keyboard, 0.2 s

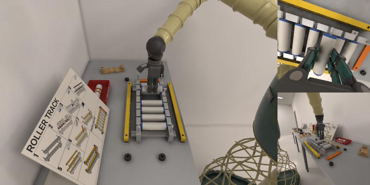R 81 553 723, 0 100 1, -1 -1 100, 34. Base. Camera 665, 1 63 77, 100 -2 0

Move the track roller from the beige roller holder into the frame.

> d1 f15 s1 x34
